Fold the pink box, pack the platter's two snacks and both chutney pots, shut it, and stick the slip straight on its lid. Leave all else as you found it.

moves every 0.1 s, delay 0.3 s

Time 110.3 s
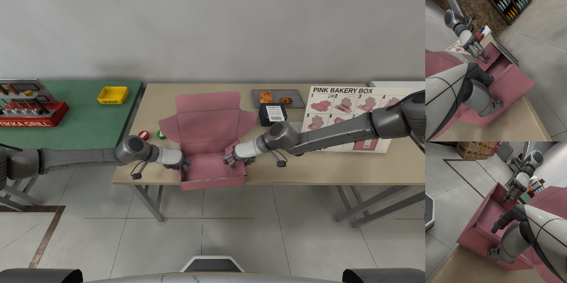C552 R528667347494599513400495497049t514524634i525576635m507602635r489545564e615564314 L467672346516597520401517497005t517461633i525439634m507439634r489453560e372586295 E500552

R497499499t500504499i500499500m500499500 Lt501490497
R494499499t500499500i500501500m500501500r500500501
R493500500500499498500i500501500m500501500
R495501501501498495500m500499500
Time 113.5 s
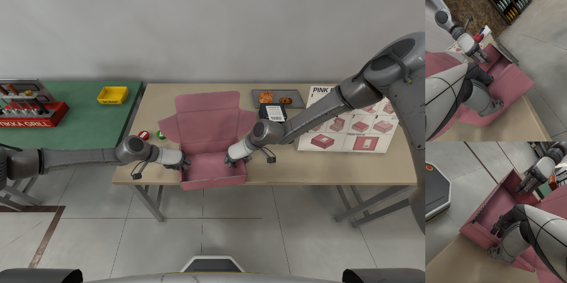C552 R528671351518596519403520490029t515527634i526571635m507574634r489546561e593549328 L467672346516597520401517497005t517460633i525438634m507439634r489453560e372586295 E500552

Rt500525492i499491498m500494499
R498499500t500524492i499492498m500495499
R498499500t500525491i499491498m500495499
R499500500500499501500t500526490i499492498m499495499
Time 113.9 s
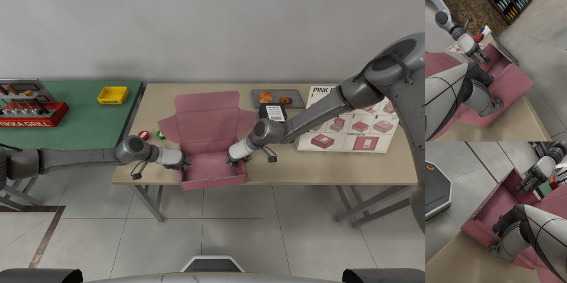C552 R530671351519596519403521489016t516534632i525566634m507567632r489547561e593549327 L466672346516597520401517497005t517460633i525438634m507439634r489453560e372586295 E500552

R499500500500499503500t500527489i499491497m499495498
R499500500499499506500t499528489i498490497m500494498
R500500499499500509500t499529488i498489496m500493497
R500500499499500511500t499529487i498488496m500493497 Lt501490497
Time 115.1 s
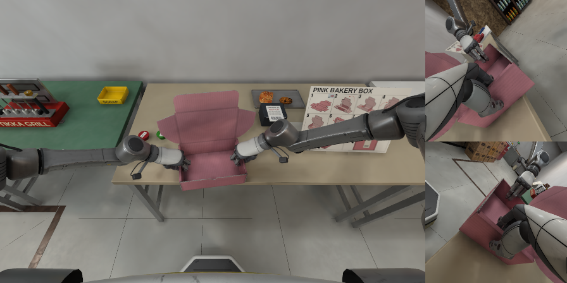C552 R531670352492598516401494488004t517542632i526562634m506562633r489546560e616569312 L466672346516597520401517497005t517461633i525439634m507440633r489453560e372586295 E500552

Rt495522490m499488493 Lt501490497
Rt495522490
R499503499t493517493i498490496m500490494
R499510500t492513495i498493497m500491495
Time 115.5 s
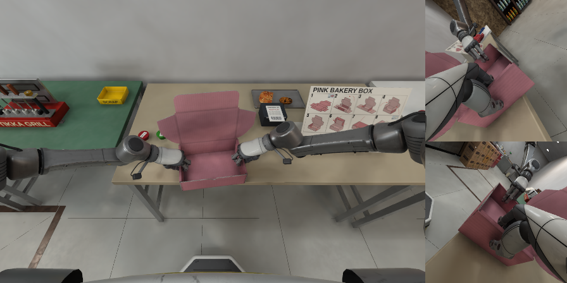C552 R532670352484597515402486488004t517543631i526562635m506563633r489546560e619575308 L466672346516597520401517497005t517461633i525439634m507440634r489453560e372586295 E500552

R499517501500500500500t492510496i499494498m500493496
R499524501500500499500t500512497i498494498m500498500
R500528501t500511497m500499501
R501527501t501512497i499496499m500500501
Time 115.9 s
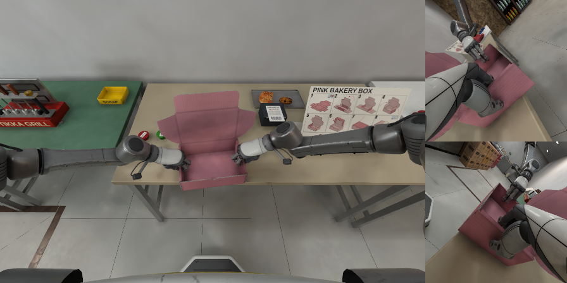C552 R532671353483597516402485487004t517542631i526561634m506562632r489547560e619576308 L466672346516597520401517497005t517461633i525439634m507440634r489453560e372586296 E500552

R501519501497501495500t501512496i500497499m500501500
R499506500497501488500t501512497m500501500
R498499500498501487500t500511497i499497499
R499498500498500492500t500510497
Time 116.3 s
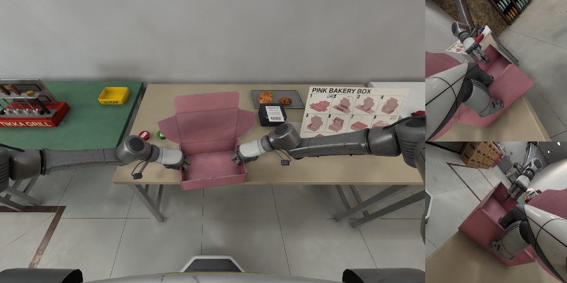C552 R531673355484597519402486486006t517539633i524560634m506561633r489547558e618578309 L467672348516597521402517497005t517461633i525439634m507440634r489453560e373587298 E500552

Rt500509497
R500498497499500500500t501511497i500494498m500498500
Rt500510497
R500499502500501500500t500511497 L501501503500500501500
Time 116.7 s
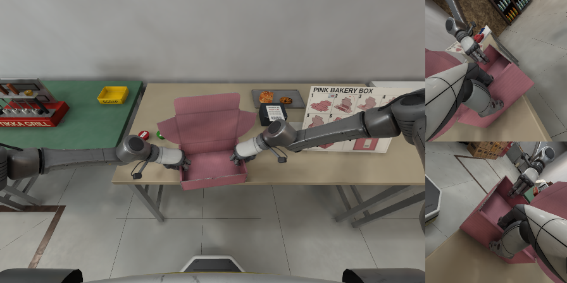C552 R532672353498598518401500487006t517540633i525561634m506563633r489547560e612566315 L467672346516597520402517497005t517461633i525439634m507440633r489453560e373586295 E500552

R501499508500502500500t501511496 L502501514499501503500
R502499513500504500500t501511496m500498499 L503501523499501505500
R502500515500504500500t501511496 L503501526498501506500
R502500515500504500500t501511496 L503501527499502507500
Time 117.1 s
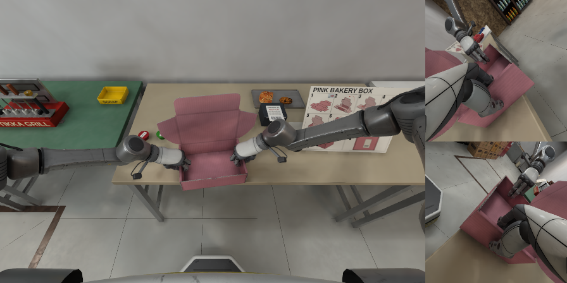C552 R531672353498599517401500488006t517540633i526561635m506562633r489547560e612566316 L467672346516597520401517497005t517461633i525439634m507440634r489453560e373586296 E500552

R502500514500504500500t501511496 L502502526499502507500
R501499514501505500500t501511496 L502502526499501506500
R501499514501505500500t501511496 L502502527499501506500
R501499512500503500500t500506498i499497499m500499500 L502502522500501505500t501495499i500502500m500502499
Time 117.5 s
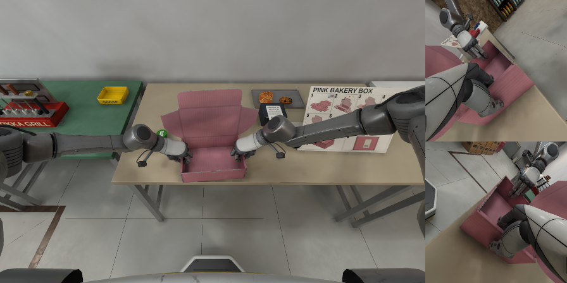C552 R532672360499599517400500494006t517540633i526561635m507562633r489547560e610567316 L467672357508598518400509499005t517461633i525439634m507439633r489453560e380582305 E500552

R501500506500501500500t500501500i500499500m500499500 L501502511t500499500i500500501m500501500
R500499501t500499500i500501500m500501500 L500501503500500502500t500501500i500499500m500499500
hold
Ri500501500m500502500 L499501499t500500499i500498499m500498500
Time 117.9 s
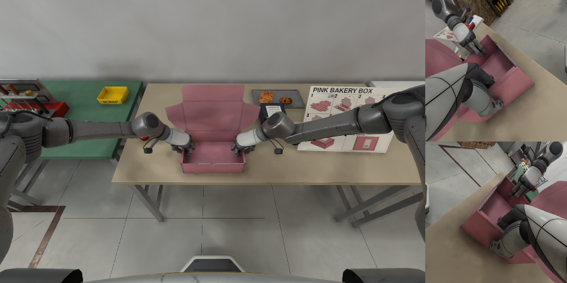C552 R533672366500599517400500500006t517540633i526561635m507562633r489547560e609568317 L468672367501599516400501501005t517461633i525439633m507439633r489453560e388580313 E500552

Rt500499500i500501500m500502500 Lt500501500i500498500
Rt499496500i500505500m500505500 Lt499504499i500495500m500495500
Rt499491500i500510500m500507501r500498505 Lt499508500i500492501m500492501r500500504
Ri500508500 Li501493501m500492501r500502506
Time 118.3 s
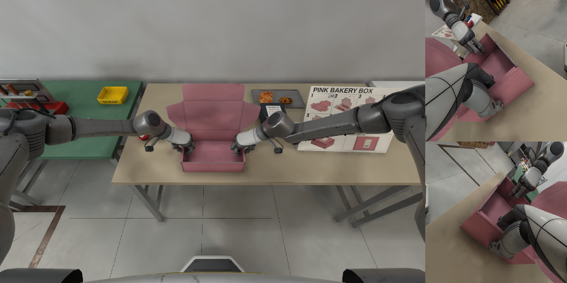C552 R533672366500599517400500500009t517538633i526563635m507563633r489547560e609568317 L468673368500599516400499501008t516463634i525438633m507438633r489453560e389579314 E500552

Rt499495501m500504502r500499506 Lt499505501r501503511
Rr500499506 Li501498501m500497501r501502509
Rr500500502 Lr501503510
Ri500500501m500501500r500500503 Li500499501r500501510
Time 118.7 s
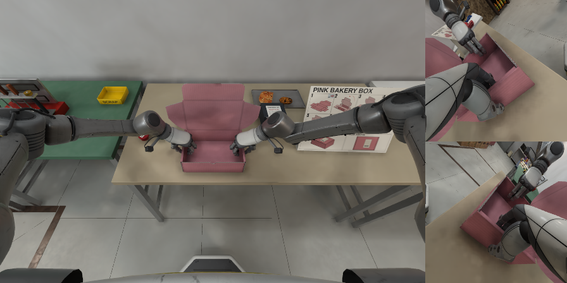C552 R533672366500598517400500500024t515531633i526571635m507570634r489545564e609568317 L468672368500599517400499501022t515469633i525430634m507430634r489454562e389579314 E500552

Rr500500504 Lr500500510
Rr500499505 Lr499499509
Rr500500505 Lr499498509
Rr500499505 Lr499497509
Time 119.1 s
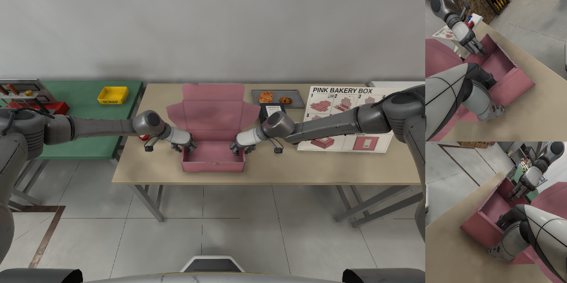C552 R533672366500598517400500500027t515529634i526572635m507572635r489544567e609568317 L468672369500598517400500501027t515471634i526428635m507428635r490458569e389579314 E500552

hold
R500493500t500499500i500501500 L500496500i500499500
R500473500r499501503 L501477500r500497507
R500456500m500501500r500501500 L501459500t500501500m500499500r500498505
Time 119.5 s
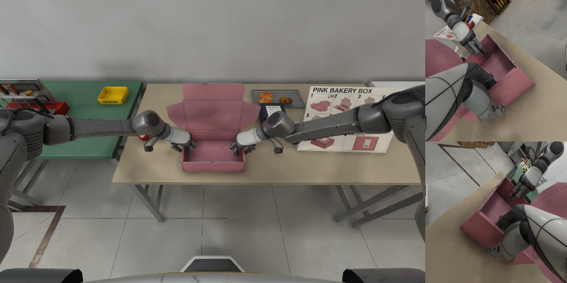C552 R533671367500598518400500500027t515529634i526572636m507573635r489543571e609568318 L468671369500598518400500500027t515471634i526428636m507428635r489459571e388579314 E500552

R500448498r500501498 L500448498r500500496
R508456492499502500500t500498500i500502500m500502500r500500497 L500456497r500501494
R526473485499507500500 L500477498r500501493
R541489480498510500500m500502500 L500495499r500501496
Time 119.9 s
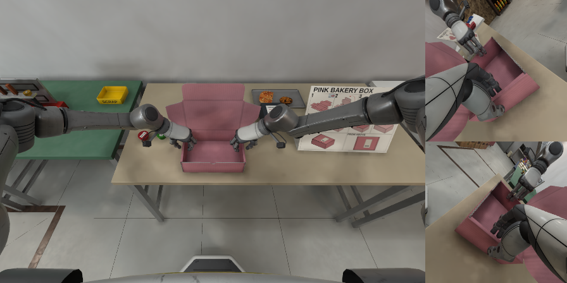C553 R533661366500598518400500500028t515528634i526573636m507573635r489543574e611558316 L468662368500599517400499501028t515471634i526427636m507427635r489455579e386570314 E500552

R546494478498511501500t500499500i500501500
R546494477498512501500t500498500i500502500m500502500
R545493477498512500500
R545493476498511500500
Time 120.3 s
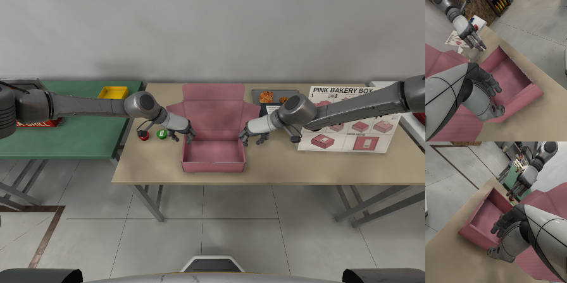C552 R541649362502599517400500507032t515527634i526575636m507575635r489543571e621545311 L469651368499599517400499501029t515472634i526427636m507427635r489456573e385562315 E500552

R544493476498511500500t500498500i500501500m500501500
R544493478498511500500i500502500m500502500
R545493478498511501500t500498500
R545493477498511501500
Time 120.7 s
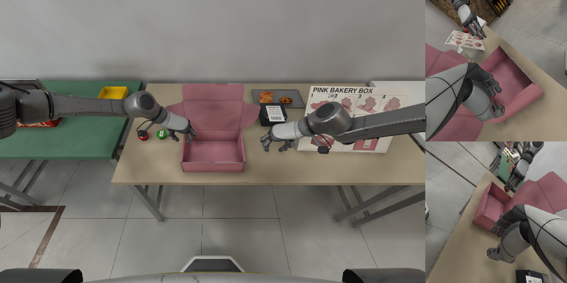C552 R563646351503599514404500526036t514525634i526577636m507577635r489543571e635540295 L468651368499599516400499501029t515472634i526427636m507427635r489457572e384562315 E500552

R545493477498512500500t500498500i500502500m500502500
R544493477498512500500
R544493477498511500500t500498500i500502500m500502500
R535494481499509500500
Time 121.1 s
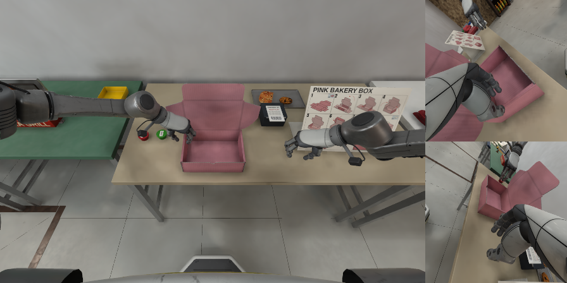C552 R582643341504599510409499542039t514523634i526578636m507579635r489543571e645537276 L468651368499599516400499501029t515472634i526427636m507427635r489457572e384562315 E500552

R518497490499505500500
hold
hold
hold
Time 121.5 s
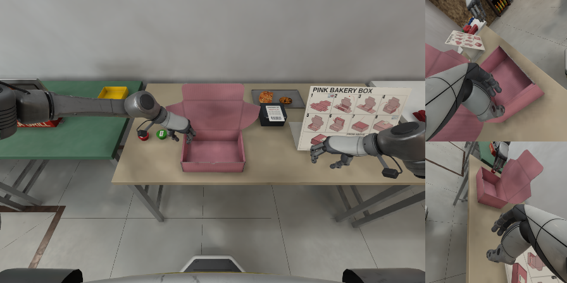C552 R600640332505600508417500556043t514521634i526581636m507581635r489543571e650533259 L468651369499599516400499501029t515472634i526427636m507427635r489457572e384562316 E500552

hold
hold
L498498497
hold
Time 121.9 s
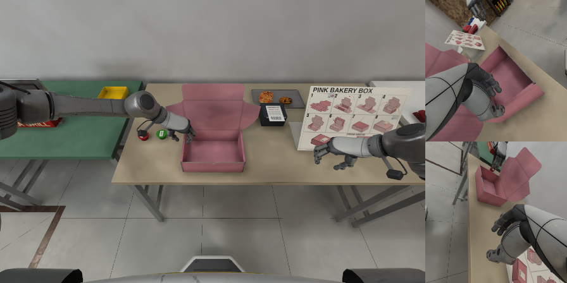C552 R602640332505600507418500558044t514521634i526581636m507581635r489543571e650533258 L468652368499599516400499501029t515472634i526427636m507427635r489457572e384562315 E500552

L498499498
hold
L499499499
hold
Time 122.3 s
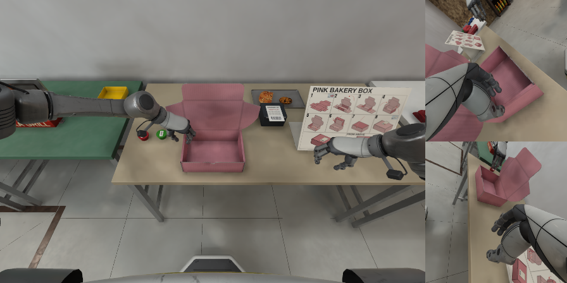C552 R602640332505600507418500558044t514521634i526581636m507581635r489543571e650533259 L468651368499599516400499501029t515472634i526427636m507427635r489457572e384562315 E500552

L490497501500496499500t500502500i500497500m500497500
L474495503500488499500
L462494505499483499500t499503500i500497500m500497500
L459494505499482498500t499504500i500497500m500497500
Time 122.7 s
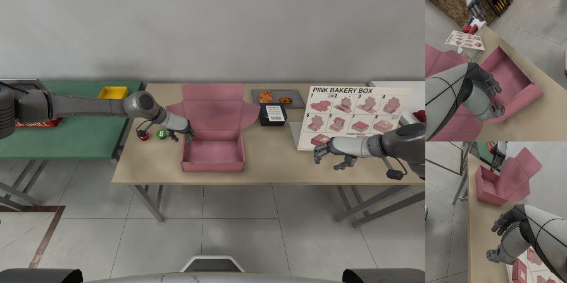C552 R602640332505600507418500558044t514521634i526581636m507581635r489543571e650533258 L468651368499599516400499500029t515472634i526427636m507427635r489457572e384562315 E500552

L459494506499481498500
L460494507499481499500t499504500i500496500m500496500
L463494509499481499500t500502500i500498500m500498500
L467495511500481499500t499505500i500495500m500495500
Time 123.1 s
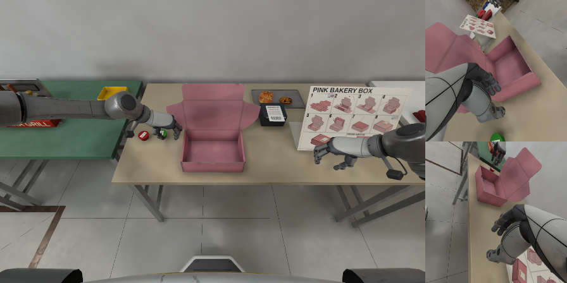C552 R602640332505600507418500558044t514521634i526581636m507581635r489543571e650533259 L454649370498599515402501479036t514475634i526423636m507423635r489457572e376558309 E500552

L471497513500482499500t500502500i500498500m500498500
L477497517499482499500t499505500i500495500m500495500
L485499523499481499500t500501500i500498500m500499500
L495501528499481499500t499504500i500495500m500496500
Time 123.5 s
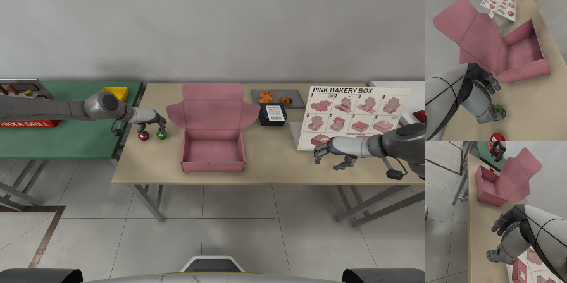C552 R602640332505600507418500558044t514521634i526581636m507581635r489543571e650533259 L438647375496599512412502452043t514479634i526420636m507419635r489457572e369553303 E500552

L502504532499482499500t500502500i500498500m500498500
L508506536500482499500t499505500i500496500m500495500
L510515533500484500500t500502500i500499500m500498500
L508530525500488500500t499504500i500496500m500496500
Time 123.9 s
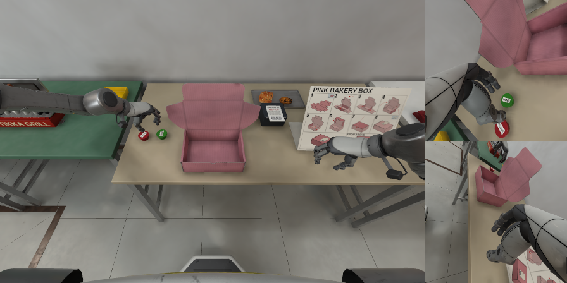C552 R602640332505600507418501558044t514521634i526581636m507581635r489543571e651533259 L432647386495600508431503427052t513483634i526414636m507415635r489457572e373548307 E500552

L504531514501493500500t499505500i500495500m500495500
L501517504501497501500m500496500
L500504499
Lt500501500
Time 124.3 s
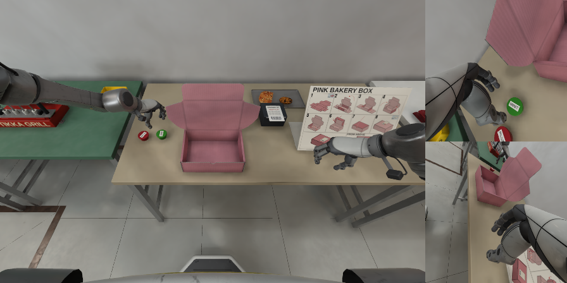C552 R601640332505600507418500558044t514521634i526581636m507581635r489543571e650533258 L435657399495600506448502414060t512487634i526411636m507411635r489457572e386549318 E500552

hold
hold
hold
L500501499
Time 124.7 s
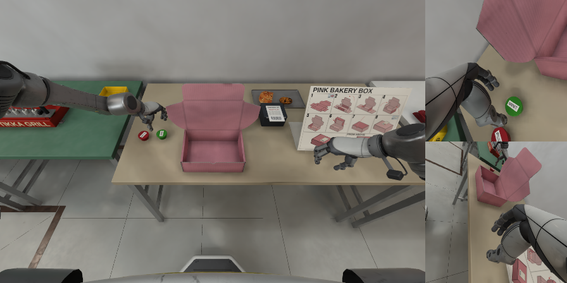C552 R602640332505600507418500558044t514521634i526581636m507581635r489543571e650533258 L435659400494600507450503414067t512491634i526408636m507408635r489457572e390552320 E500552

L500500499
hold
hold
hold
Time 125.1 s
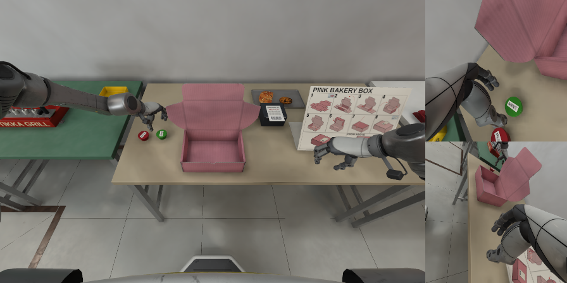C552 R602640332505600507418500558044t514521634i526581636m507581635r489543571e650533258 L435660400494600507449503414067t512491634i526408636m507408635r489457572e390552320 E500552

L500518498
L500536497
L500537497
L499528498
L500522498
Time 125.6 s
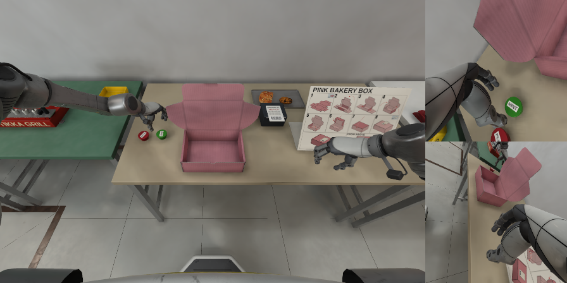C552 R602640332505600507418500558044t514521634i526581636m507581635r489543571e650533259 L435662400494600507449503414067t512491634i526408636m507408635r489457572e390555320 E500552

L500518498
L500510498
L499503499
hold
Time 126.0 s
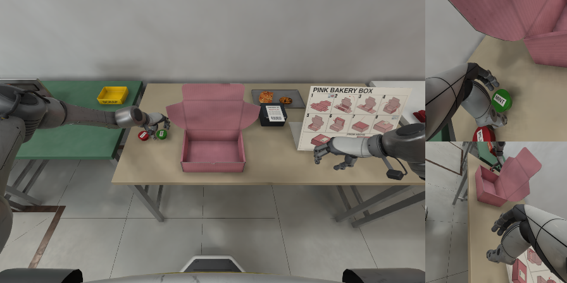C552 R602640332505600507418500558044t514521634i526581636m507581635r489543571e650533258 L435676399494600506449502414067t512491634i526408636m507408635r489457572e392569318 E500552

Lt500499500i500501500m500502500
Lt501495500i500504500m500505500
Lt501492500i500508500m500509500
Lt502489500i500510500m500510500
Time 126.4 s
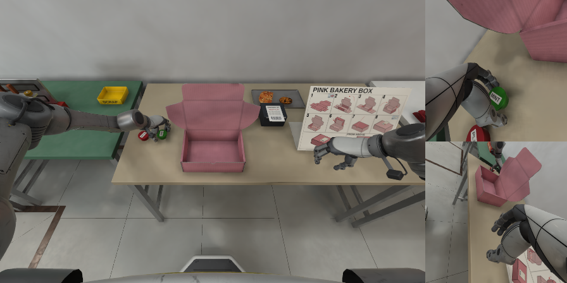C552 R602640332505600507418500558044t514521634i526581636m507581635r489543571e650533258 L435679399494600507449503414067t512491634i526408636m507408635r489457572e392573318 E500552

Lt502489500i500511500m500511500
Lt502490500i500511500m500511500
Lt500499500i500511500m500504500
Lt500499499i499501499m500501499
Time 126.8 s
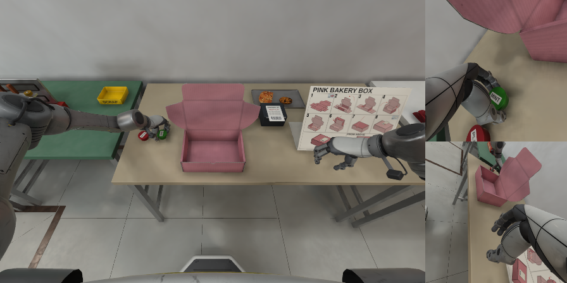C552 R602640332505600507418500558044t514521634i526581636m507581635r489543571e650533258 L435679399494600507449503414048t513482634i526417636m507418635r489457572e392573318 E500552

Lt500493499i499501499m500501499r500499498
Lt501486498i499501499m500503499r500500497
Lt501487498i499504499r500500497
Lt501488498i499507499m500507498r500500497
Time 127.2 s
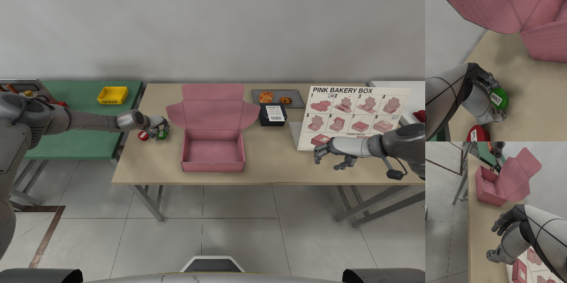C552 R602640332505600507418500558044t514521634i526581636m507581635r489543571e650533258 L435679399494600507449503414043t513482634i526423636m507422636r489457572e392573318 E500552

Lt501489498r500500497
Lt500490499r500500497
Lt500490498r500500497
Lt500489498r500499497
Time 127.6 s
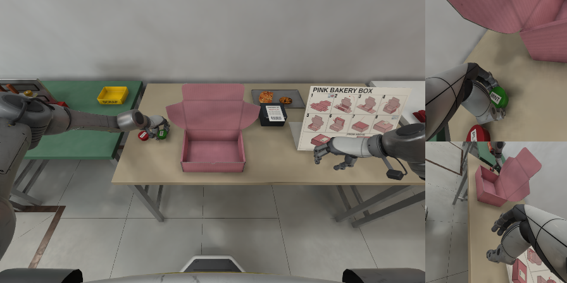C552 R602640332505600507418500558044t514521634i526581636m507581635r489543571e650533258 L435679399494600507449503414040t514478634i526421635m507421636r489456568e392573318 E500552

Lt500489498r500499497
Lt500489498r500499497
Lt500489498
L500498498t500489498r500499498
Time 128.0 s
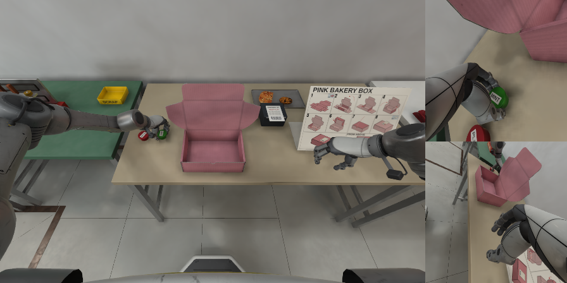C552 R602640332505600507418500558044t514521634i526581636m507581635r489543571e650533258 L435679399494600507449503414040t514478634i525422635m507422635r489456564e392573318 E500552

Lt500489498
L500498499t500489498r500498499
Lt500489498i500506499
Lt500489498
